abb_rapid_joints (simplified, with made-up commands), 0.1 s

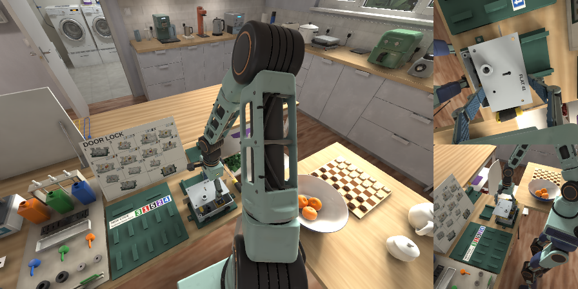R joints 24 36 20 126 -29 23 -77, 413 -39 87, 0 1 -100, 99 12 0, 108. Torso joints 430. Base. Camera -3 104 771, 67 -27 -69, -37 -93 0
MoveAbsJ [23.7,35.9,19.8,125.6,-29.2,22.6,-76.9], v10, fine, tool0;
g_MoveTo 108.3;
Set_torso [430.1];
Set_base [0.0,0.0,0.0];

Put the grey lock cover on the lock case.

MoveAbsJ [23.4,36.6,19.3,125.5,-29.5,22.0,-76.7], v50, fine, tool0;
g_MoveTo 98.9;
